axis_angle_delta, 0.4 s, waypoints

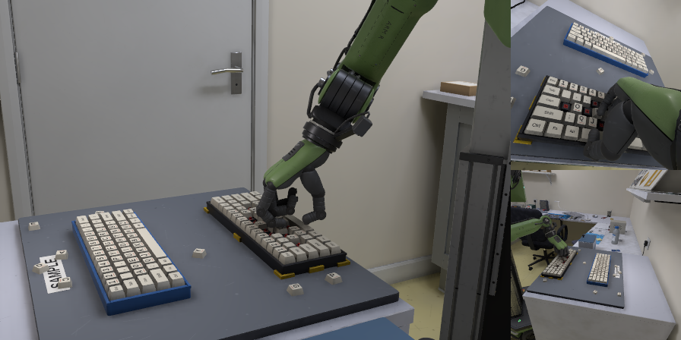R 289 -298 37, -1 14 -99, 64 -76 -11, 14, tips 17 26 106, 17 67 106, 7 43 74, -10 40 66. Base. Camera 1009 83 364, -81 -51 -28, -54 84 1

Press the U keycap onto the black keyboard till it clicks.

position: -0.1 0.1 -1.0; rotation: 0.28 0.13 0.95 1.5; gripper: 1.4; thumb: 0.0 0.0 0.0; index: 0.0 0.1 0.1; middle: 0.0 0.0 0.0; ring: 0.0 0.0 -0.1
base: 0.0 0.0 0.0
